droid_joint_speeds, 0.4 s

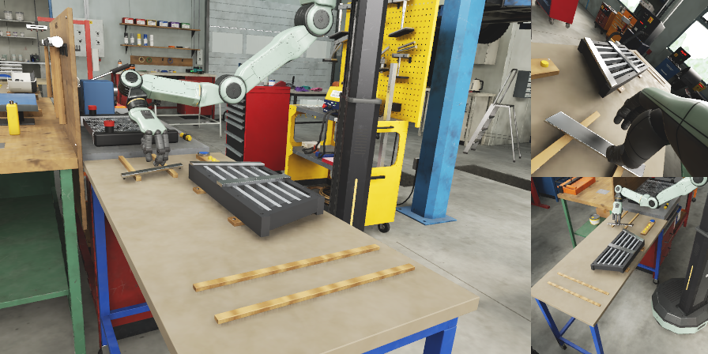R joints -23 45 53 37 -109 -105, 588 338 63, 2 3 -100, -72 69 0, 43, tips 19 25 149, 31 87 150, 8 87 150, -13 48 79. Torso joints 685. Base. Camera 206 1646 398, 1 -96 -28, -100 -3 5

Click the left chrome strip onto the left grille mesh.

[0.03, 0.19, -0.42, -0.08, 0.05, -0.22, 0.62, 0.000, 0.000, 0.000, 0.000, 0.000, 0.000, 0.000, 0.000, 0.000, 0.000, 0.000, 0.000, 0.000, 0.000, 0.000, 0.000]
